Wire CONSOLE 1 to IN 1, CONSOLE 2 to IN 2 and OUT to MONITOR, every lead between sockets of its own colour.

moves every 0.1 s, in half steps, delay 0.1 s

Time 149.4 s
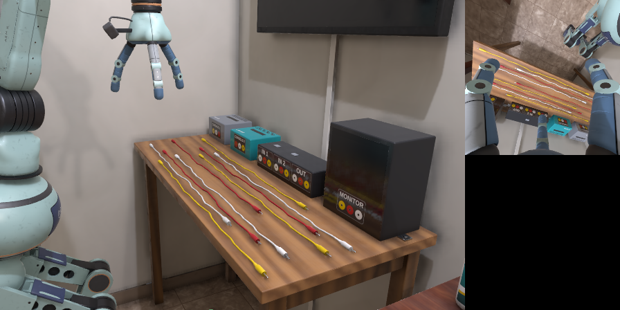C518 R459530456501600500464501593142t500418647i571541647m429541647e385464501

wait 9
R502500501500502500500t500501500i499500500m501500500
R510504498500512500500t500512500i490494500m510494500
R520510496500524500500
R534516495500542500500t500511499i491495499m509495499
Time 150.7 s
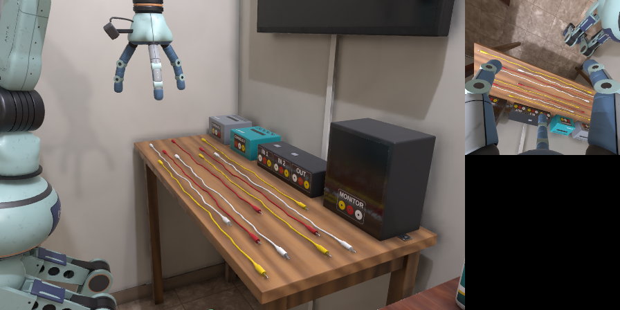C518 R460531456501600500470501595134t500425647i565538647m435538647e385464501

R546520494500558500500t500507499i491495499m509495499
R555526492500572500500t500506500i490495500m510495500
R560528492500578500500t500505500i490494500m510494500
R565530490502582501500t500506500i489494500m511494500
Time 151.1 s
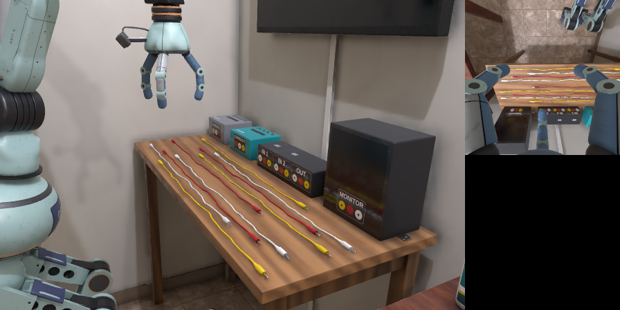C518 R470535454500600500515500599110t500435647i554531647m447531647e393467497

R565530490502582501500t500507500i490494500m510494500
R565530490502582501500t500508500i490494500m510494500
R565528490503582499500t500508500i490494496m510494496
R564528488504582500500t500508500i490494493m510494493
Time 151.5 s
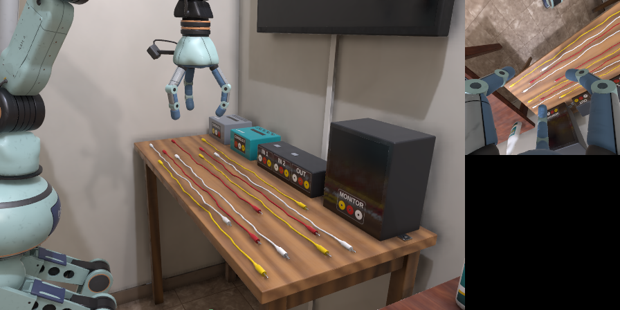C518 R484542452499600502569500572086t500444647i542524647m458524647e406474490

R565530486507582499500t500509500i489494489m511494489
R565530486508582497500t500510499i489494489m511494489
R565528486509584496500t500512494i490494493m510494493
R564528485508582493500t500512490i491494496m509494496
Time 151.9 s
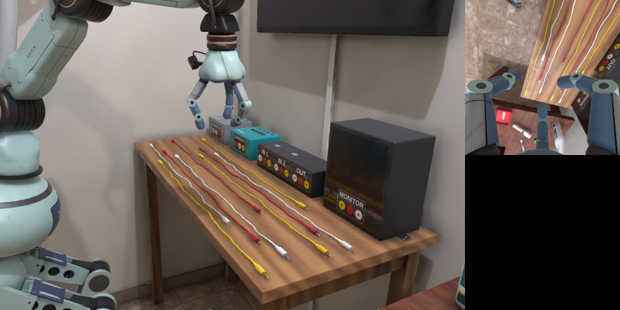C518 R499548449502600507598497519057t500455646i528516635m472516635e418485483

R564528485509580491500t500512488i491494499m509495499
R564528485511580488500t500511491i495497499m505497499
R562528484510580485500t500509495i495498500m505498500
R560526483507580481500t500507499i497499500m503498500
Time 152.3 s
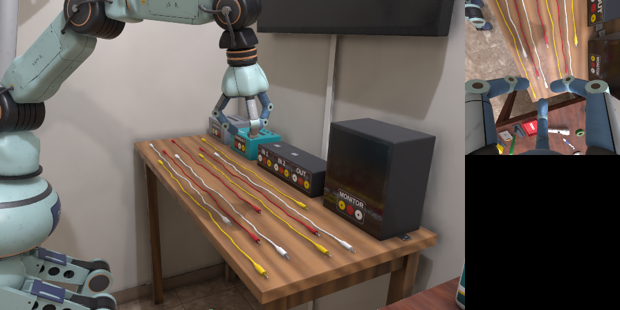C518 R513554446514599509591491460033t500470633i519511633m481511633e425494478

R559526485506580479500t500505500
R558526487504578475500t500504500i499499500
R558526487498580472500
R555524485495576470500t500505498i496497497m504498497
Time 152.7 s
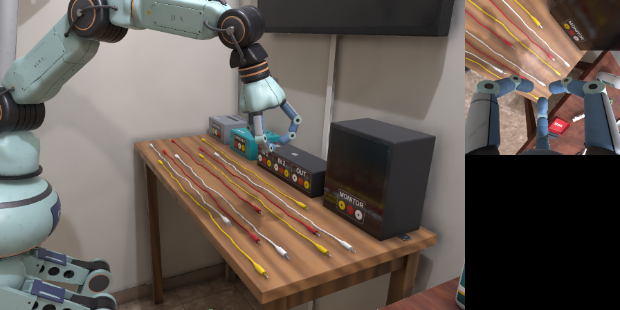C518 R526560442532595500551482416025t500477633i517510633m483509633e427496478

R554524487491574469500t500504500i500499500m500501500
R548522489490568470500t500503499i496498498m504498498
R542518492490558475500t500501501i502501501m498501501
R530512495492542480500
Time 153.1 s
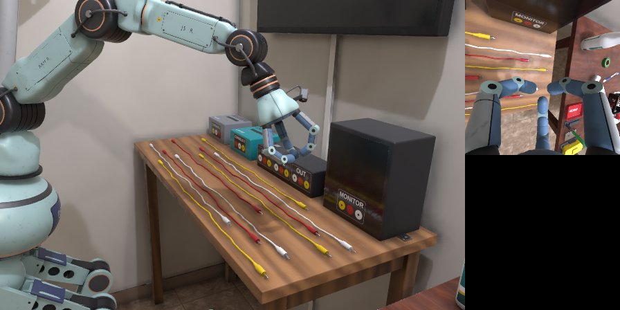C518 R538565439545586474497473404019t500481632i514508631m486509631e429496484

R520508496494528486500
R510504498496516494500i501501501
hold
R500500500498500499500
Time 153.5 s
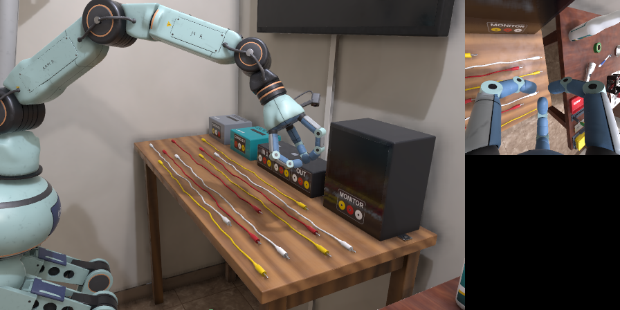C518 R541566438545581463477471407022t500481633i516509632m484510632e432499486

hold
hold
hold
B500496502
B500489506
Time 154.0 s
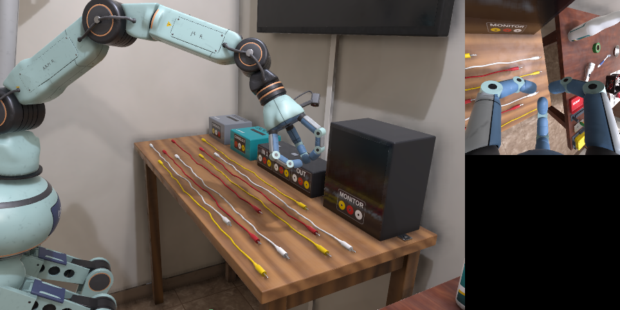C518 R541566438546581463477470407022t500481633i516510633m484510632e432499487

B501481510
B501474512
B501470514
R501500498 B501468516
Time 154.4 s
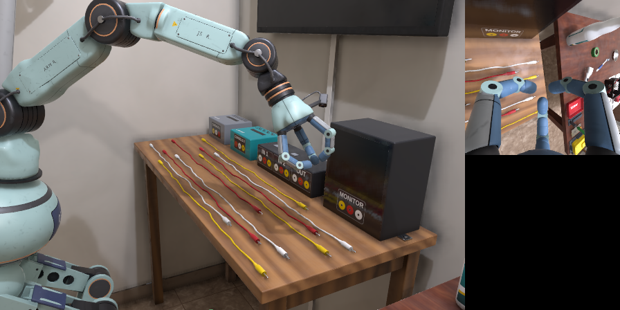C518 R547566435547581464480470407022t500481633i516510633m484510632e435499482

B501469516
B501471514
B501475512
B500482509
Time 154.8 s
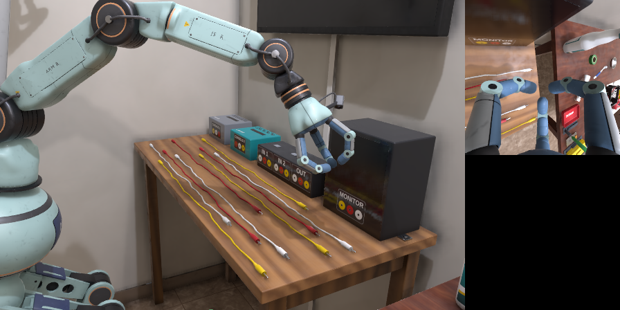C518 R555566431548581466484470406022t500481633i516510633m484510632e441499473

B500490506
hold
hold
hold
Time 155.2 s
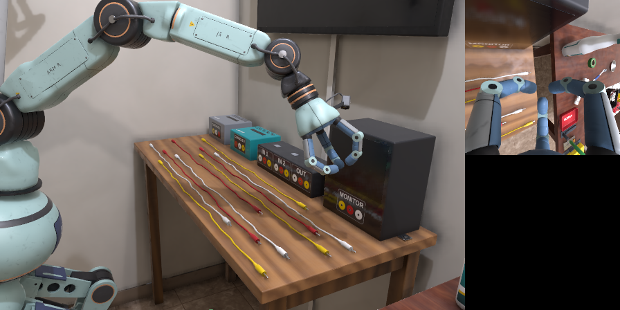C518 R558566430549581467486470406022t500481633i516510633m484510632e444499469

hold
hold
R500502500
R500512500e502512501
R500528500e501526503
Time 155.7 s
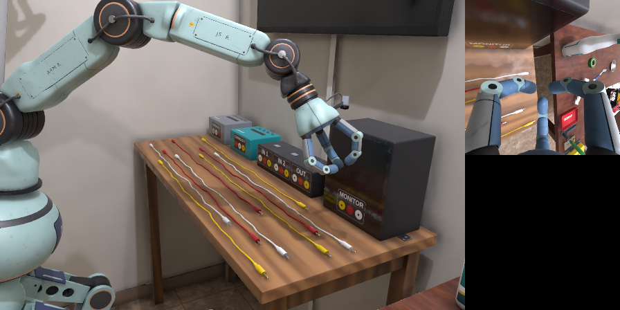C518 R558566431549581467486470406022t500481633i516510633m484510632e444499469

R500542500e503538504
R502552501e504544504
R502554501e504546504
R502548501e504542504
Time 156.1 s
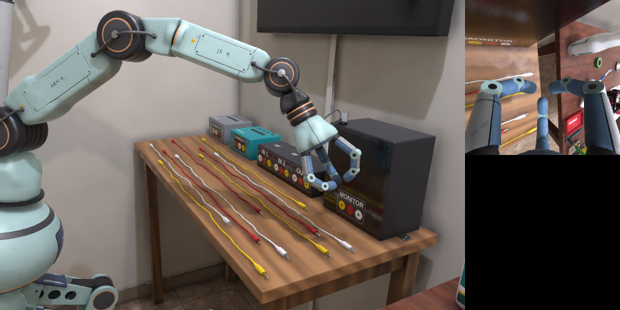C518 R558576431549581467486470406022t500481633i516510633m484510632e445507470

R500542500e504540506
R500542500e504540506
R500544500e504540506
R500540500e504538506
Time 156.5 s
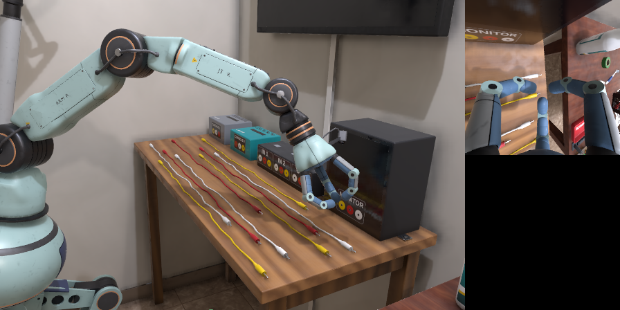C518 R558586431549581467486470406022t500481633i516510633m484510632e445516471

R498540499e502536505
R498536499e502534505
R498528499e500530504
R498514499
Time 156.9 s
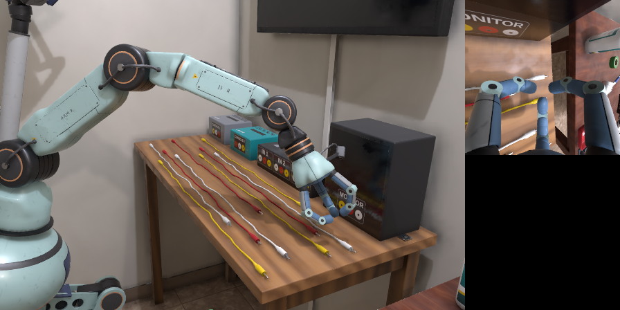C518 R558594431549581467486470406022t500481633i516510633m484510632e446523472

hold
hold
hold
hold
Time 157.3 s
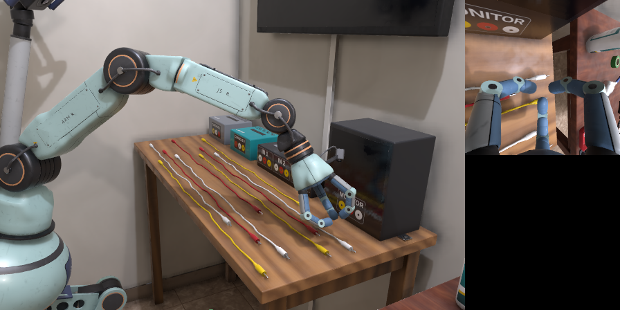C518 R557595430549581467486470406022t500481633i516510633m484510632e445525473

R500510500
R500520500
R501528498
R500530496
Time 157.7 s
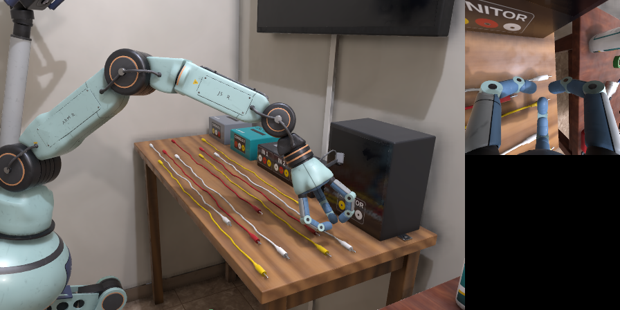C518 R558598430549581467486470406022t500481633i516510633m484510632e446526473

R499528493502502501500
R499520493
R500512496
hold
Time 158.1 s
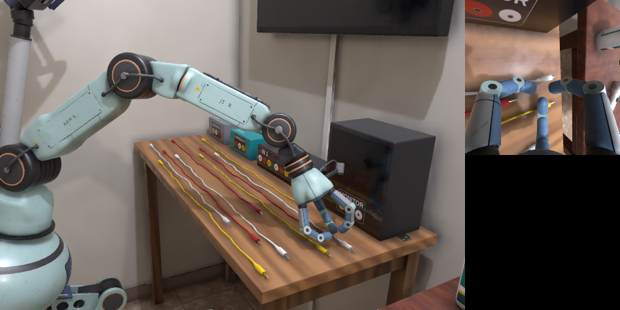C518 R558603429548581467485471405022t500481633i516510633m484510632e447528472

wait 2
R502500501
R504502500
R507504499
R510506498
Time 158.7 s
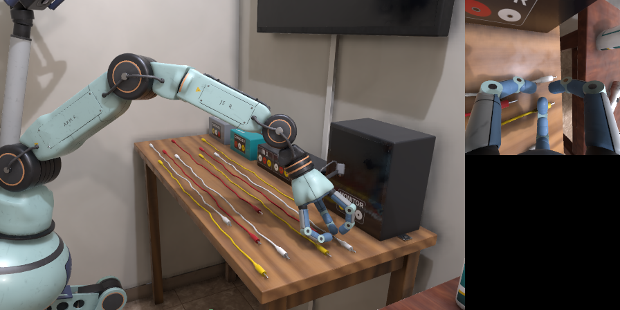C518 R558604429548581467485471405022t500481633i516510633m484510632e448528472

R510506498498502499500
R509506500
R509504500
R510504498
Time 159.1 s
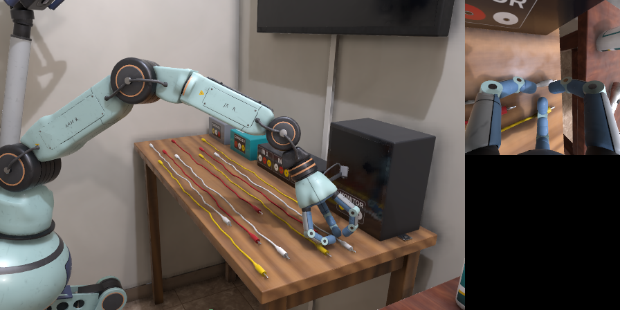C518 R560605429548581466484470406022t500481633i516510633m484510632e449531471

R507506499
R507508499
R507508499
R504508500
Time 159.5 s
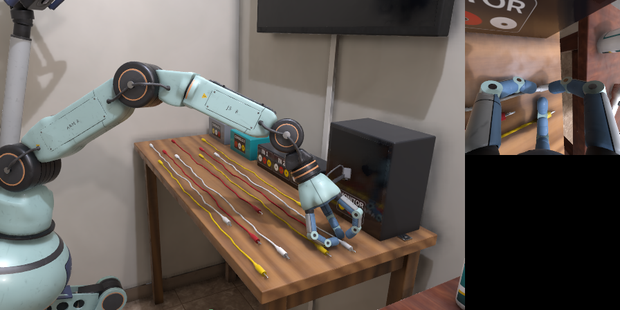C518 R562606429548581466484470406022t500481633i516510633m484510632e451533471

R502510501
R500512500m500500501
R500500500
Rm498499501
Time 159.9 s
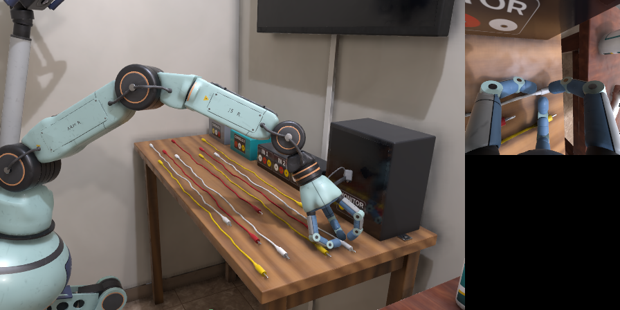C518 R562607429548581466484470406021t500481632i516510633m485510632e451534471

Rm498499501
hold
Rm499500500
hold
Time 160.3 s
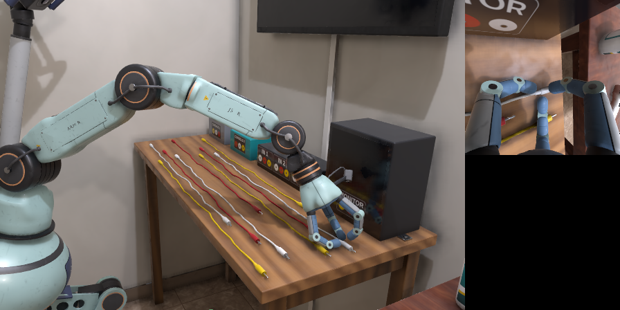C518 R562607429548581466484470406021t500481633i516510633m484509633e451534471

hold
R499504497
R499508497
R500510500
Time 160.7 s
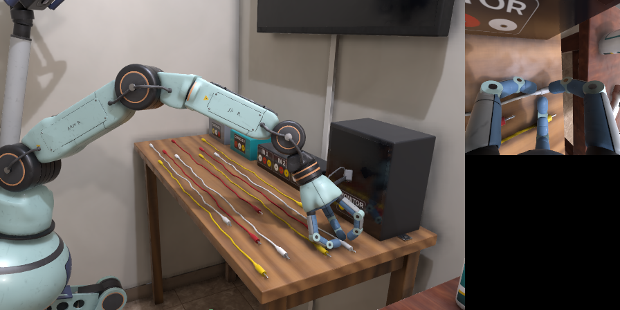C518 R562607429548581466484470406021t500481633i516510633m484509632e451534471

R500514500m498500501
R501500498m497500501
hold
hold
